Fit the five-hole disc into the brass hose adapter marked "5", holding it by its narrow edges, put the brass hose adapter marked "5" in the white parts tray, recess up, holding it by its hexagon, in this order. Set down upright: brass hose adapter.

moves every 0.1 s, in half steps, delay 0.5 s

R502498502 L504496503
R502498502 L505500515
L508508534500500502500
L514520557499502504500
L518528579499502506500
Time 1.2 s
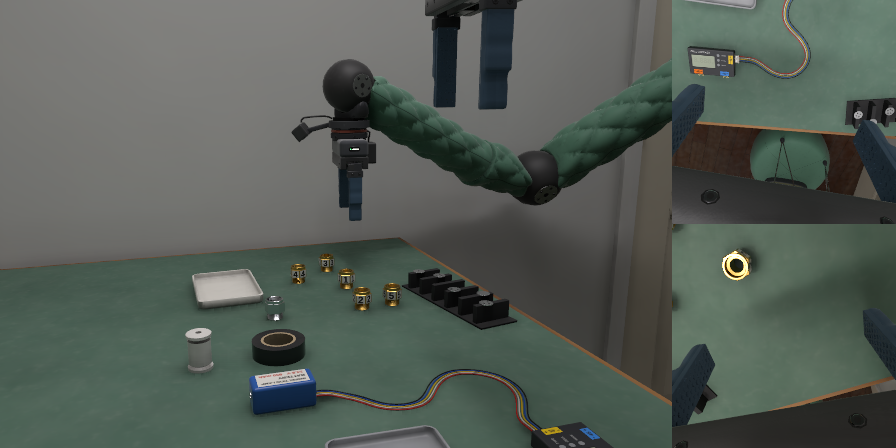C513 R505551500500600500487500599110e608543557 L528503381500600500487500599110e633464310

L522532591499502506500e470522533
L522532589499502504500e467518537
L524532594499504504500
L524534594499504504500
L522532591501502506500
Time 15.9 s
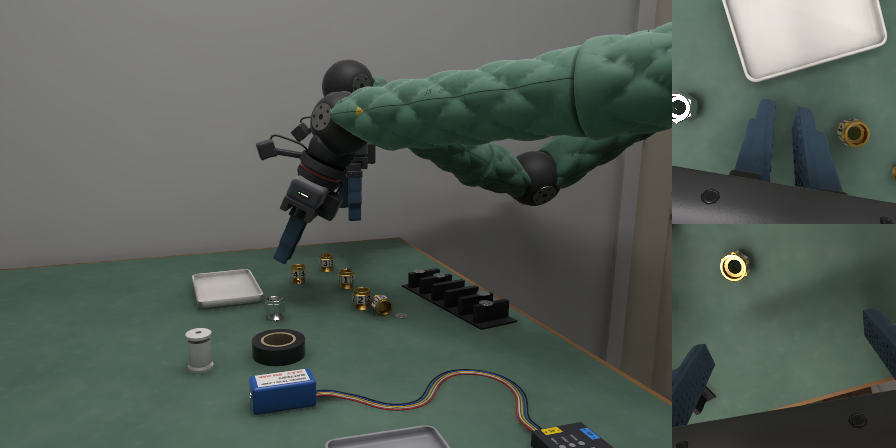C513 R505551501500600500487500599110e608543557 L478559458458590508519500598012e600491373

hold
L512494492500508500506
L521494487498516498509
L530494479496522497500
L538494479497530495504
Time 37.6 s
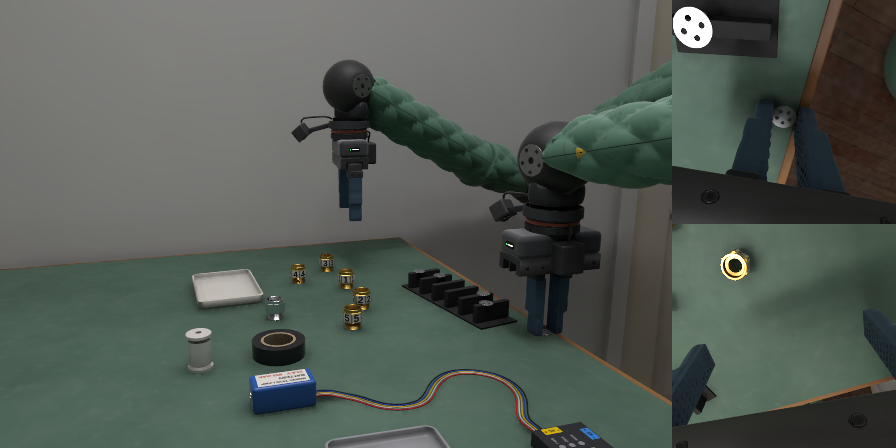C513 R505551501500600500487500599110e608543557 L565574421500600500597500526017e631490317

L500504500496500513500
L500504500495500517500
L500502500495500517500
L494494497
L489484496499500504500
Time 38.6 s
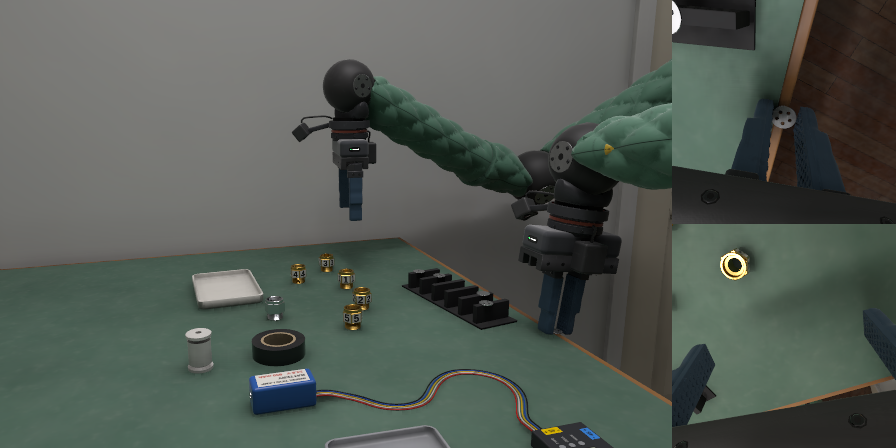C513 R505551501500600500487500599110e608543557 L567574421487599496596513526017e633490315

L417462507504476491500e457494547
L404484511501470496500e451502558
L398490514500468500500
L400494512500468502500
L398492512499466504500
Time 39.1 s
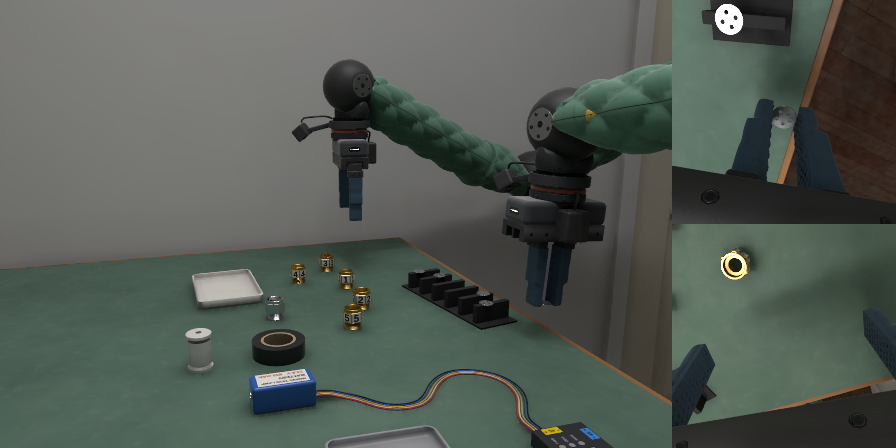C513 R505551501500600500487500599110e608543557 L562563420495600499596505527017e631483315

L396492514499466504500e449508580
L400494512500468502500e448506586
L408494512500470502500e454506583
L421496510500474502500
L442494506498482502500
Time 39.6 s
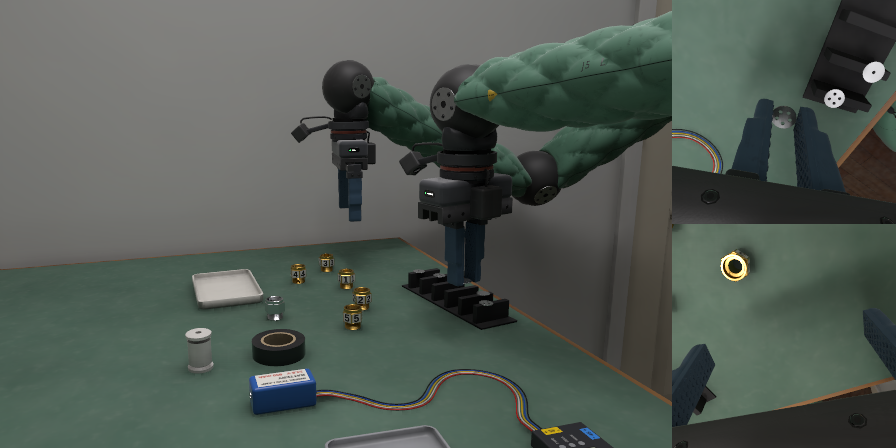C513 R505551501500600500487500599110e608543557 L533557423501600501583499555017e617483333

L465496502498488502500
L486496501499494504500
hold
L502496498
hold
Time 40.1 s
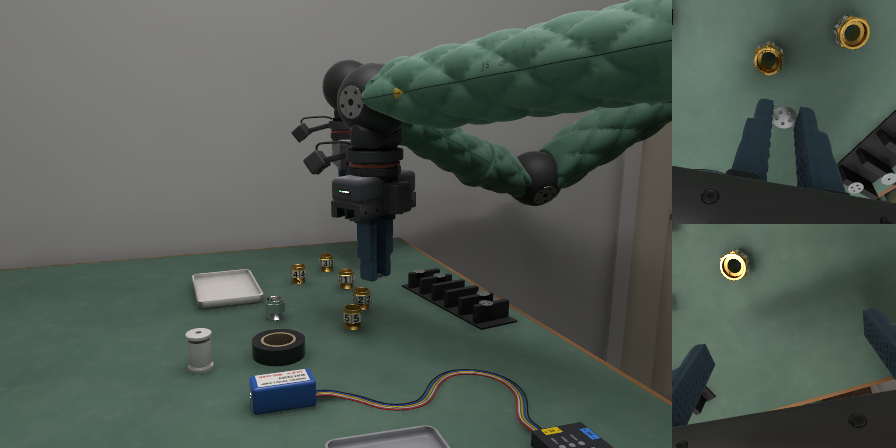C513 R505551501500600500487500599110e608543557 L508557427501600501565499576017e607483350

hold
hold
hold
hold
L503496496
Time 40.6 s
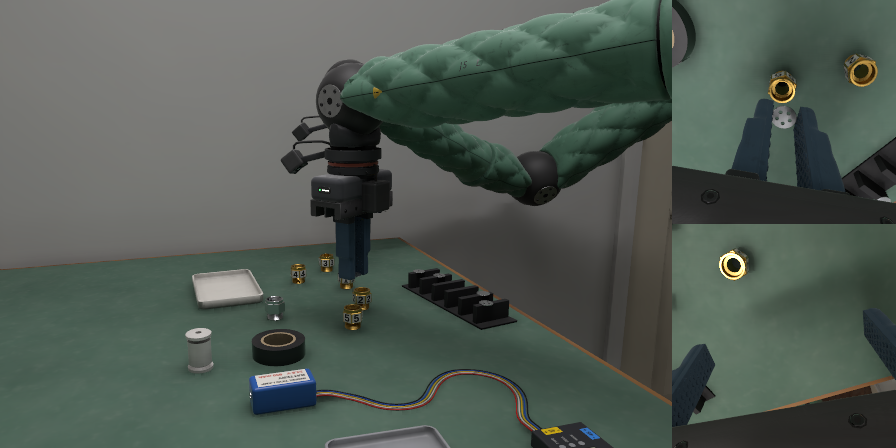C513 R505551501500600500487500599110e609543558 L504557427500600500562500578017e606483352

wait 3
L502518500500498500500
L502538500
L502540500
L500530498
L502522498
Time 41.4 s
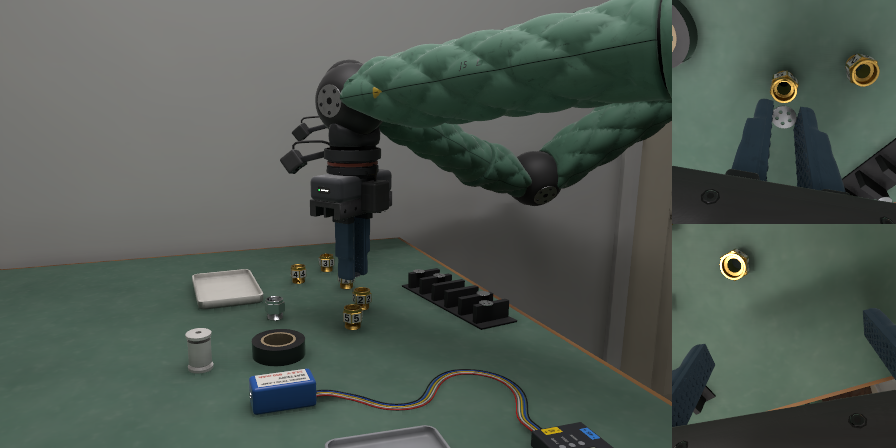C513 R505551501500600500487500599110e608543557 L504557427500600500562500578017e606483352

L502514500
hold
hold
hold
hold
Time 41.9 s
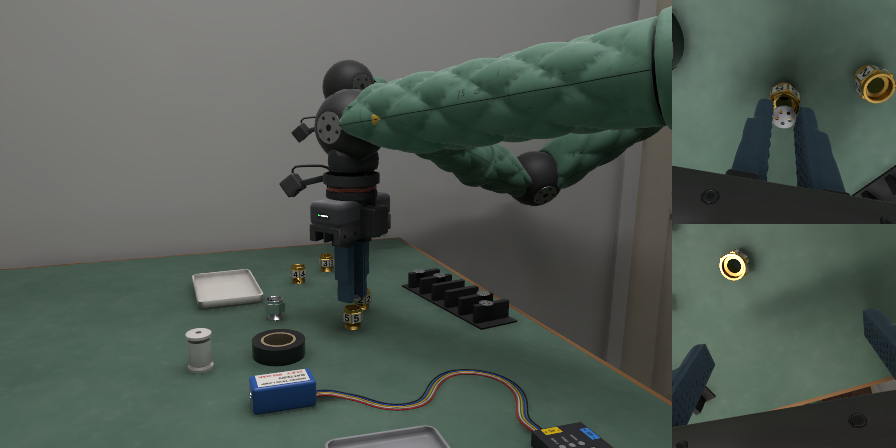C513 R505551501500600500487500599110e608543557 L504566427500600500561500579017e606488354

hold
hold
hold
L502498500
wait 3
L502498498500498500514
hold
hold
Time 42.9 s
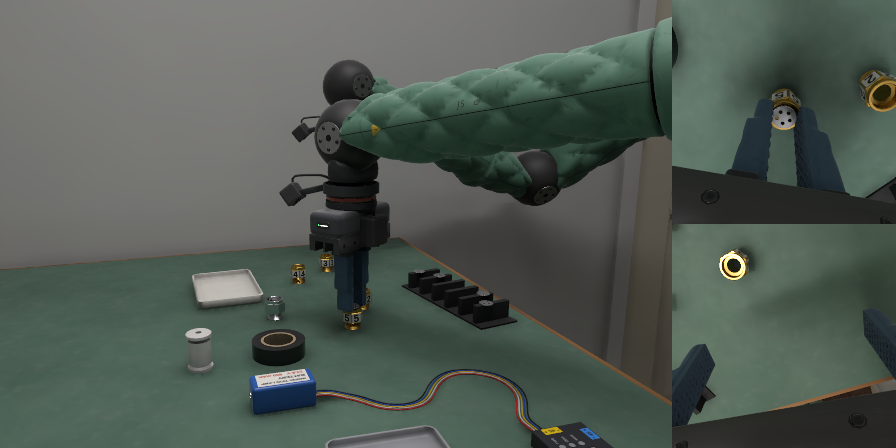C513 R505551501500600500487500599110e608543557 L504567427500600500561500579017e606489354

hold
hold
hold
hold
hold
L502502500508500510505e504512499
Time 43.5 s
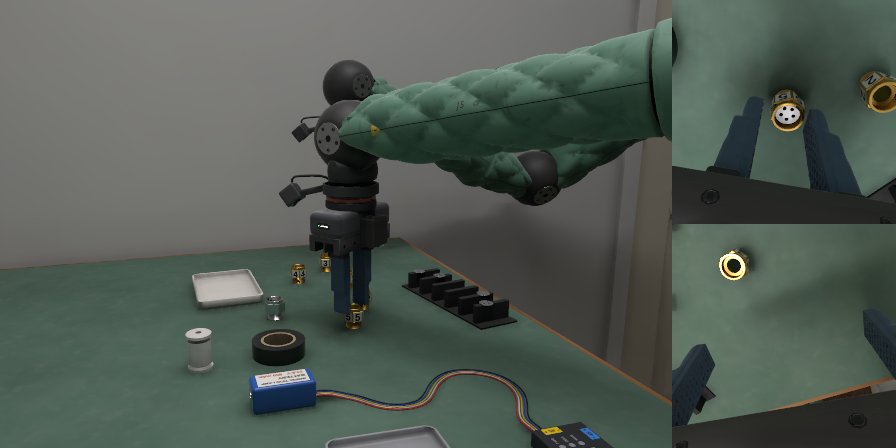C513 R505551501500600500487500599110e608543557 L504567427500600500561500579031e606489354

L502506502516500521500
L502508498520500526500
R503496496 L502508498520500526500
L500508500520500526500
R502496500 L502508502520500526500
L502506502518500524500
L504504501515500519500
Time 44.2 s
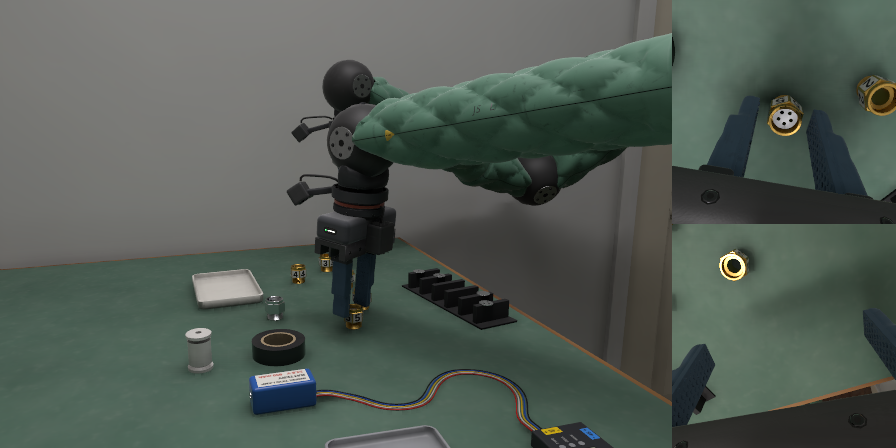C513 R505551501500600500487500599110e609542557 L504569428490599508561500579036e609490349

L502498500508500512500
hold
R502498500
L502498500500500500497
hold
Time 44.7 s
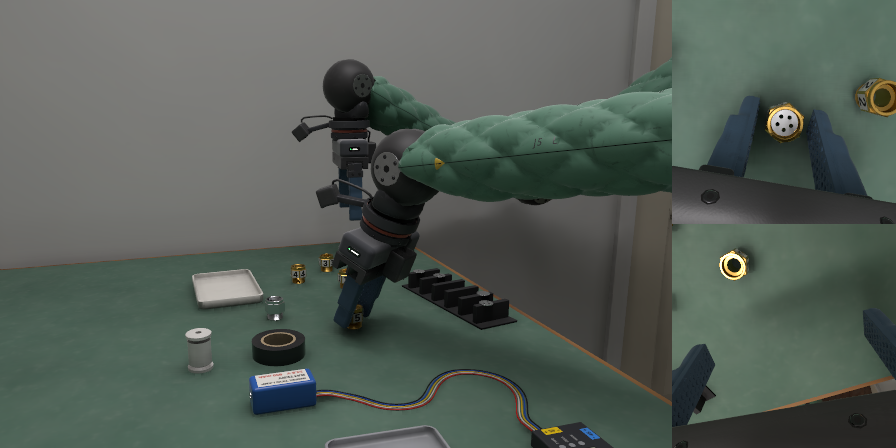C513 R505551501500600500487500599110e609542558 L503571428468592524561500579036e618498337

hold
L502496500500500500497
L502496500500500500497
L502496500500500500497
L502496500500500500497
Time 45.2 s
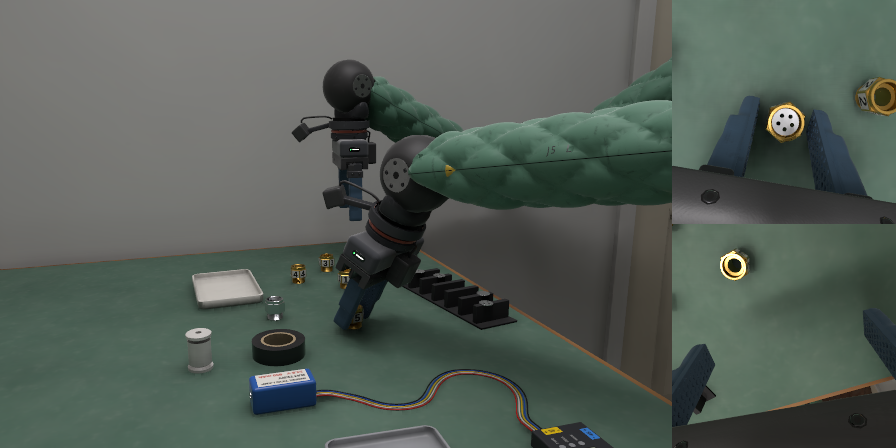C513 R505551501500600500487500599110e609543557 L503572428465590526561500579036e620499334

R502496498 L504496501500500500497
L504496501500500500497
L502496498500500500497
L502496498500500500497
L502496500
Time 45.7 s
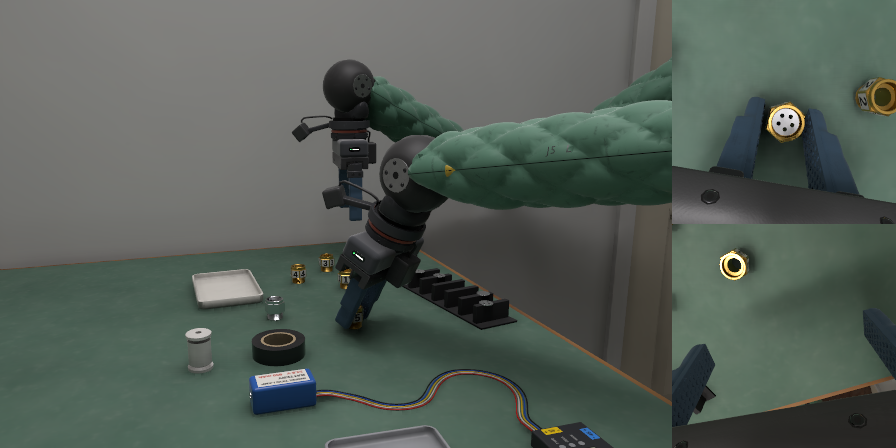C513 R505551501500600500487500599110e609543558 L503572428465590527561500579027e620499334

L502496500500500500497
hold
hold
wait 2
L502496502
hold
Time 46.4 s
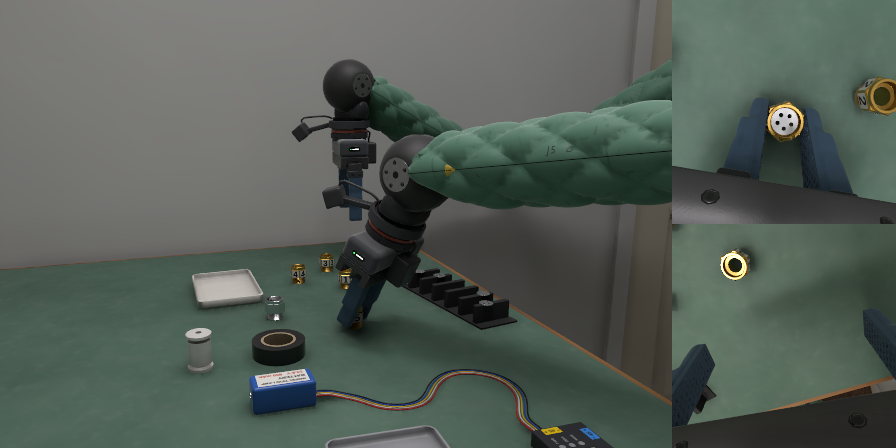C513 R505551501500600500487500599110e609542557 L503571428466590527561500579024e620499334

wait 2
L504476501e492494509
L502454502e488482508
L486438512500496500500e478476522
L471436525500492500500
L450458542500486500500
R502498502 L431486555500478500500
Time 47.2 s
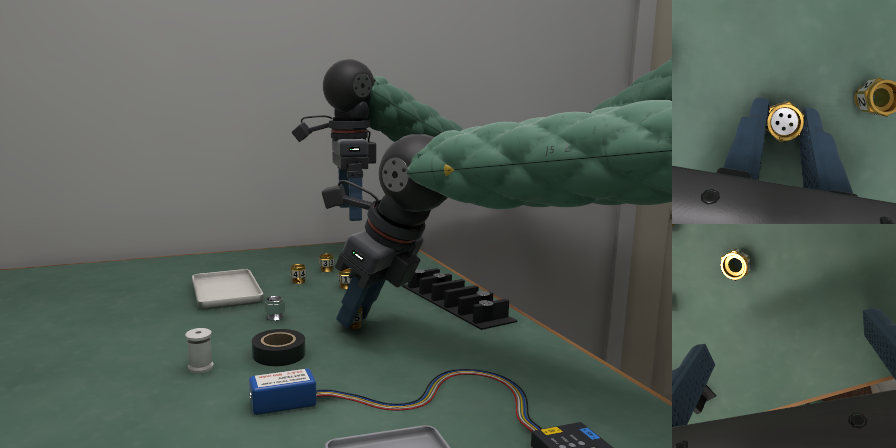C513 R505551501500600500487500599110e608543557 L504570428465590527561500579024e620498334

L426498562500476500500
L424496561500476502500
L424496561500476502500e448500631
R504496499 L426496558500478502500e453498638
L426494560500478502500e456502655
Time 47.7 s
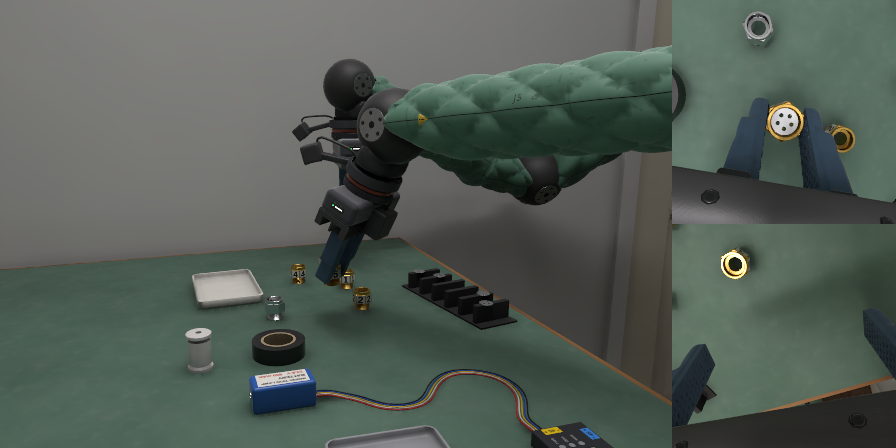C513 R505551501500600500487500599110e608543557 L492559437463590523552499586024e612493345

L429498556500476502500e464502664
L438506550500478502500
L455514536500484502500
L478518518500492502500
R503494496 L497518506
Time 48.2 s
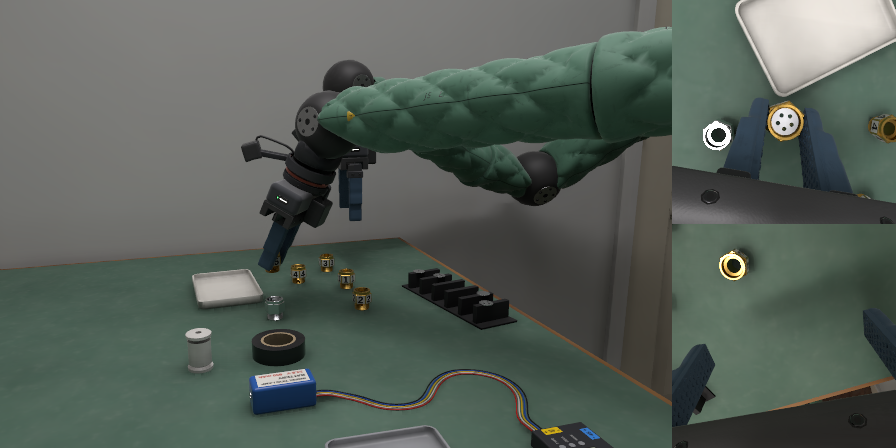C513 R505551501500600500487500599110e609543558 L473559452459590516534499594024e602492369

L505510497500498502500
hold
hold
hold
L504506499
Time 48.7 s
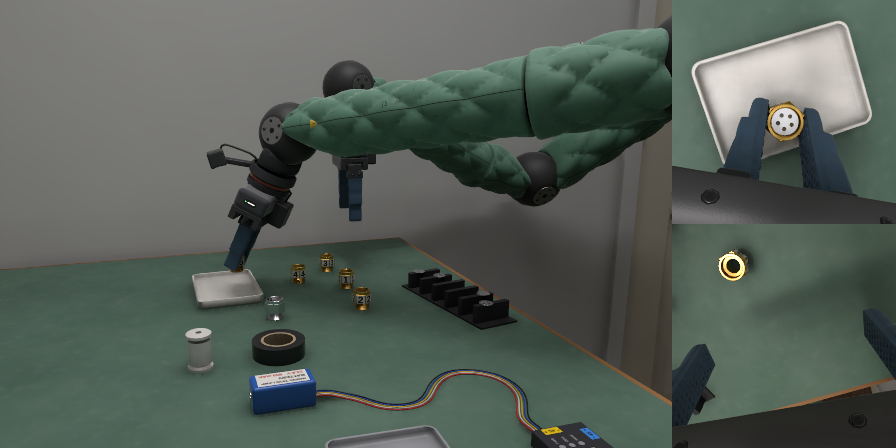C513 R505551501500600500487500599110e608543557 L460564462458590509521500598024e596492400

L505516497
R502496498 L505518497
L505512497
L506506499
L507504497
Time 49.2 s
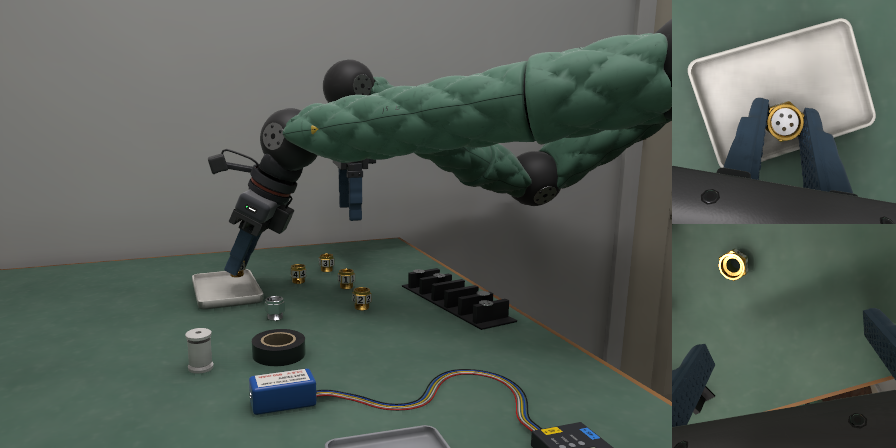C513 R505551501500600500487500599110e609543557 L460565463457590509520500598024e596493401

R502496498
hold
hold
L504494499500500500514
hold
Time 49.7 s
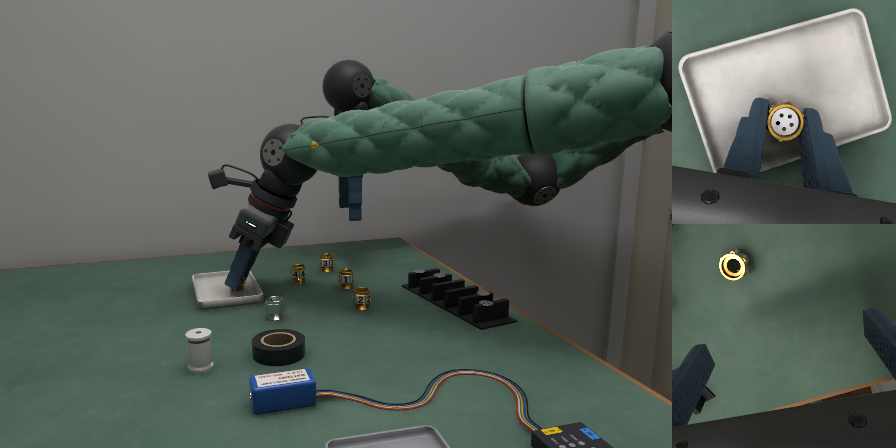C513 R505551501500600500487500599110e608543557 L460570462457590509520500598024e597495403

L506494499
hold
L507482497
L505464497
L511442496500500500510
L523426496e497470483
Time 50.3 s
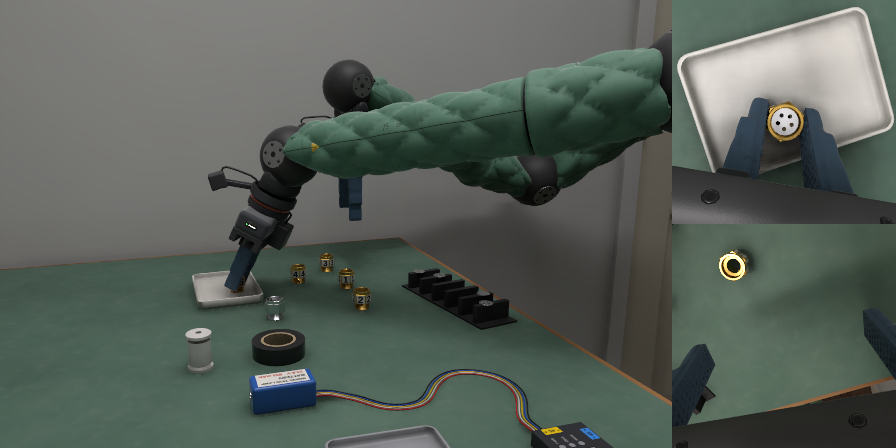C513 R505551501500600500487500599110e608543557 L459571462457590509520500598038e597495404

L534422490500500500516
R505496497 L545434488
L545456490502500500506
L534470492
L519484495
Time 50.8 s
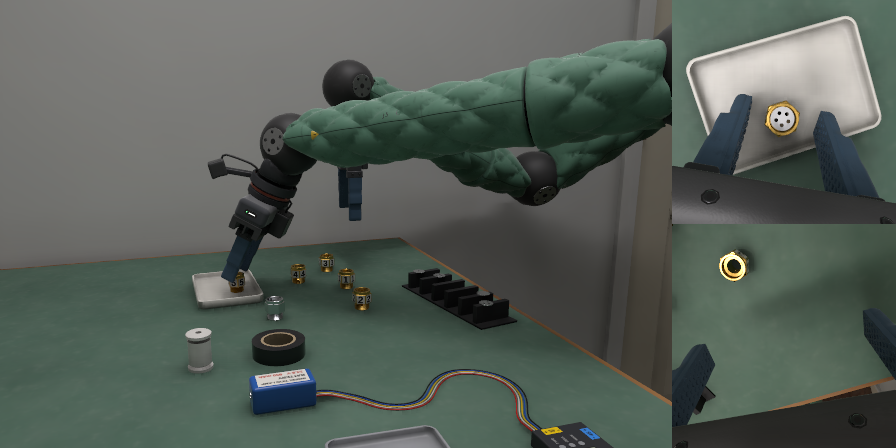C513 R505551501500600500487500599110e608543557 L460564462457590509520500598048e597493400

L510492500
R502496500
R502496500
hold
L503496496
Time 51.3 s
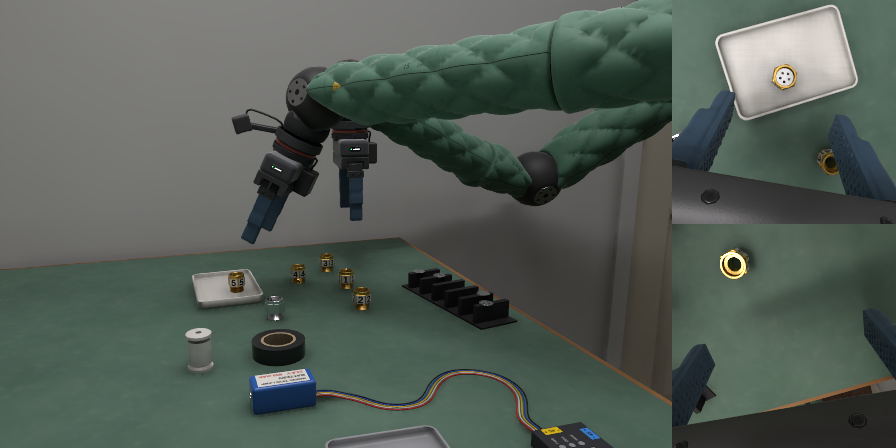C513 R505551501500600500487500599110e609543557 L470550460456590509520500598070e597486381

hold
R502496498
hold
hold
hold
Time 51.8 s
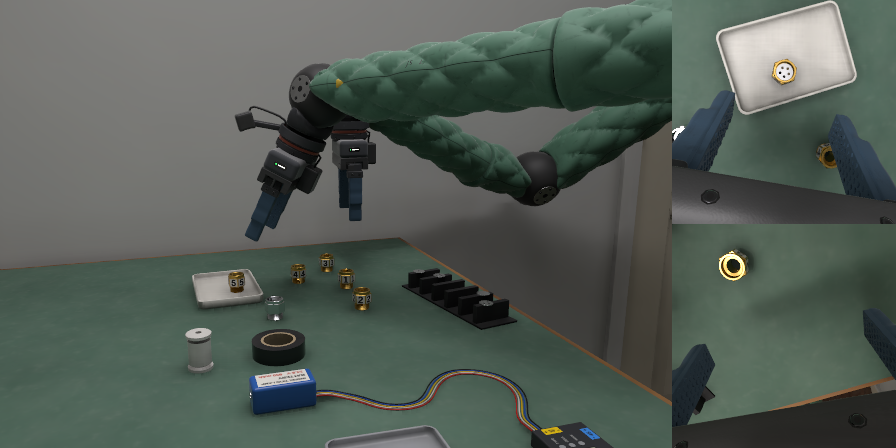C513 R505551501500600500487500599110e608543557 L471549460457590509520500598070e598486380

hold
hold
hold
hold
hold
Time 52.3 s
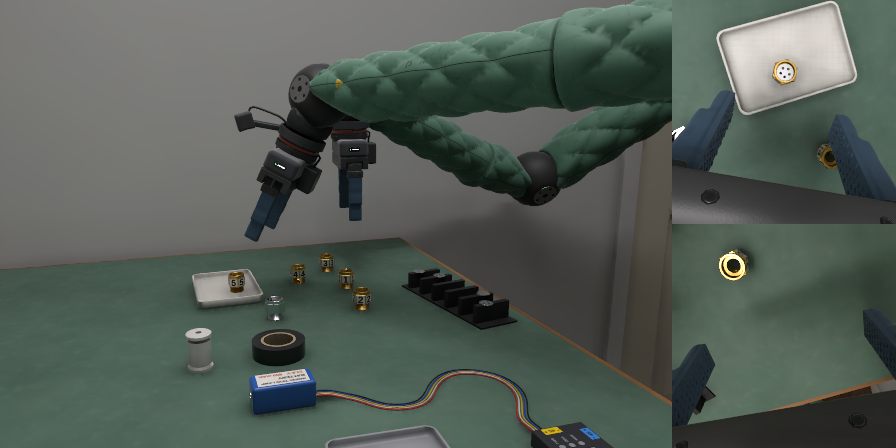C513 R505551501500600500487500599110e608543557 L470549460457590509520500598070e598486380

hold
hold
hold
hold
hold
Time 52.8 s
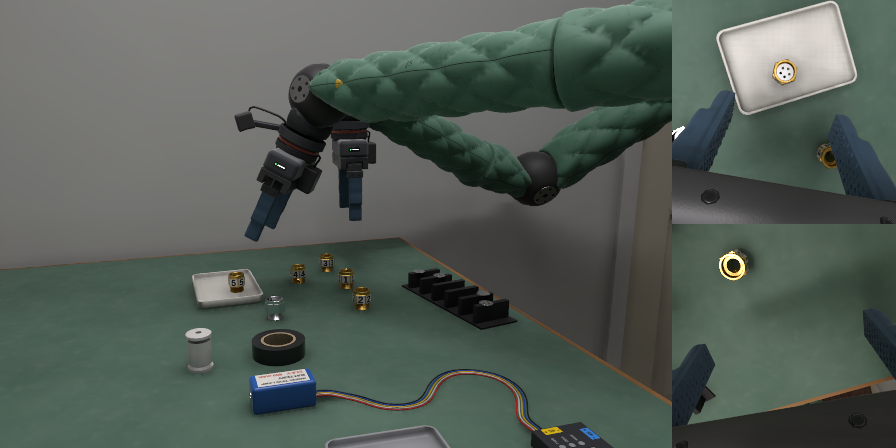C513 R505551501500600500487500599110e608543557 L470549460457590509520500598070e598486380

done
